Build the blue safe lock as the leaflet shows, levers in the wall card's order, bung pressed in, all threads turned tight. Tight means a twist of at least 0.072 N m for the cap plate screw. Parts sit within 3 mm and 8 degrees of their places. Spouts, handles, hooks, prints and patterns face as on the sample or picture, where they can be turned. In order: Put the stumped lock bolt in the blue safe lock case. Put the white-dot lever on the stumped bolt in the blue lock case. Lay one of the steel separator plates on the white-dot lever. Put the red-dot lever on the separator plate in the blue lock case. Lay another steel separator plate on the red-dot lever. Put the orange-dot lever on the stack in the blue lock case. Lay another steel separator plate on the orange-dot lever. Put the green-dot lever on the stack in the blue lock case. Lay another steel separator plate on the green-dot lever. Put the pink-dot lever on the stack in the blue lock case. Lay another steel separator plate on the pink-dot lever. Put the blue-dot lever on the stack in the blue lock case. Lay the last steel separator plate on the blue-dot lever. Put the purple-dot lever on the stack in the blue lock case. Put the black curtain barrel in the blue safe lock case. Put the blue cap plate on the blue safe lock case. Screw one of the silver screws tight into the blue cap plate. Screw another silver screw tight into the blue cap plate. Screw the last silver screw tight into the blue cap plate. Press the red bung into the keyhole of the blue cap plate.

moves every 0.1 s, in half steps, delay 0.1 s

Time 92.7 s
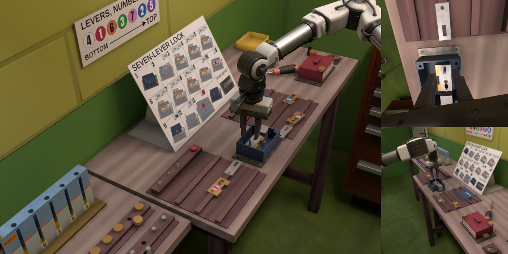C536 R534706514500600500404500528030e610631558

R466496450498394501500
R466498450498394501500
R466500450498394501500
R466500450498394501500
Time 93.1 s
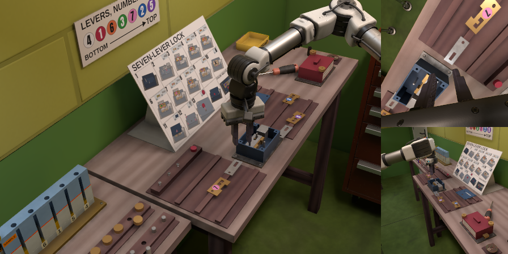C536 R527705504501600500411501454030e599635554

R466500450499394503500
R466500450499394503500
R466502450498392501500
R467504452498392501500
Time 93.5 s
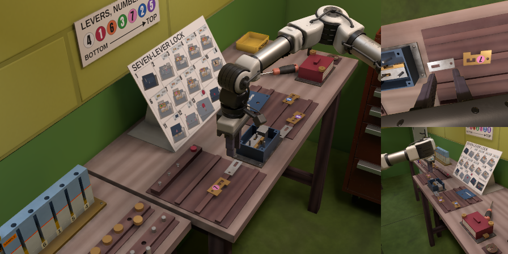C536 R520705494500600500459500409030e592638550

R467508452498394501500
R466514453498394501500
R468522454498394501500
R471528457501400502500
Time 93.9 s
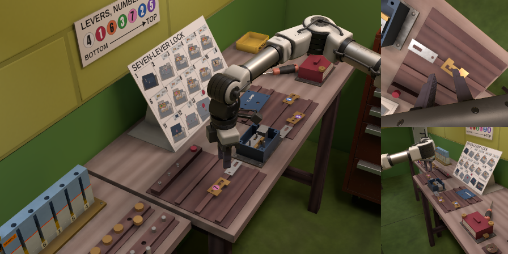C536 R513707483500600500544500410030e580644542

R474530462501426502500
R481528469498458501500
R490518485498482501500
R497506495
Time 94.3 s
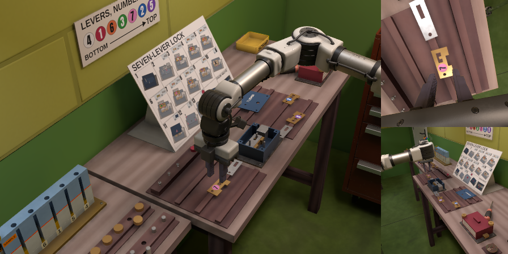C536 R508713476500600500579500439030e574648537

hold
R500500500500500500500
hold
hold
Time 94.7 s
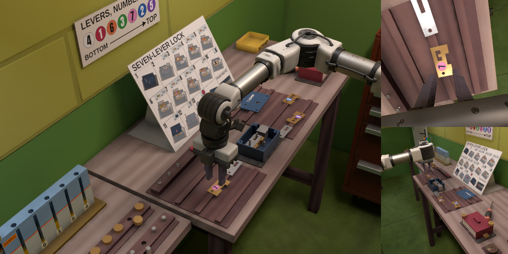C536 R508713475500600500580500440030e574648537

R500510500500500500514
R500520500
R500530500
R500532500500502500500
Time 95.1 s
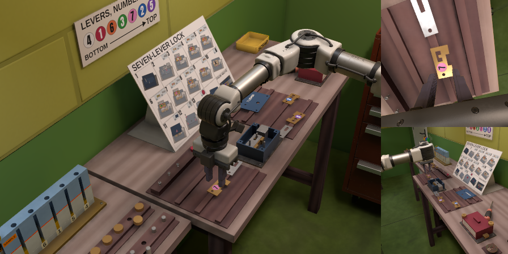C536 R508715475500600500580500440030e574649537

R500526500
R500518500
R500512500
R500508500
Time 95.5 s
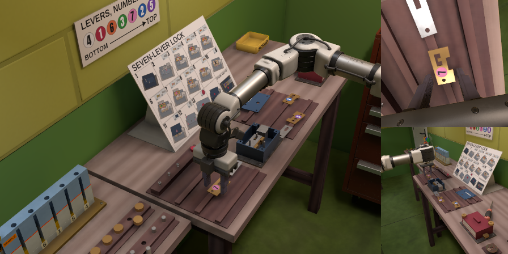C536 R508721475500600500579500439044e574652537

R500504500
hold
hold
R500500500500500500460
R500500500500500500460
